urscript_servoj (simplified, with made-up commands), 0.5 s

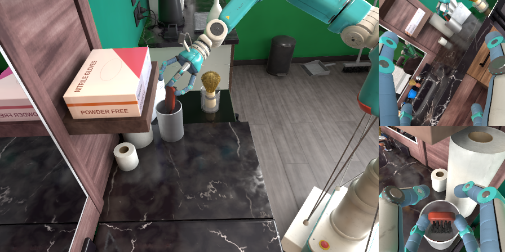R joints -24 116 0 92 -10 0 -99, 517 -639 194, 90 -9 -43, -37 -68 -63, 48, tips 0 -29 123, 30 0 123, 0 32 123, -32 0 123. L joints 24 18 -1 133 -102 73 -116, 382 79 231, 27 -96 -12, -96 -25 -13, 126, tips 0 73 123, 73 0 123, 0 -73 123, -73 0 123. Torso joints 461. Camera 940 -159 605, -53 -51 -68, -66 75 -5
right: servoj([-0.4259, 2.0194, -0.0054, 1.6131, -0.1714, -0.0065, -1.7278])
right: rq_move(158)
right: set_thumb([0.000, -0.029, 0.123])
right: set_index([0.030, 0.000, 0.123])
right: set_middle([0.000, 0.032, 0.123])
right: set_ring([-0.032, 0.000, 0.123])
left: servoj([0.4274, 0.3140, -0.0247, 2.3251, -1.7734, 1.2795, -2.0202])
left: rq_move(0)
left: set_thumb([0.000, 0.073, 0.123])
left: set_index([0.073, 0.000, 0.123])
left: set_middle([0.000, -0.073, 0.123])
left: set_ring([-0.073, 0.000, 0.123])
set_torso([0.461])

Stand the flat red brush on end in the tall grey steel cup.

right: servoj([-0.9227, 2.0674, 0.4360, 1.5172, -0.1518, 0.0269, -1.7182])
right: rq_move(188)
right: set_middle([0.000, 0.003, 0.111])
right: set_ring([-0.003, 0.000, 0.111])
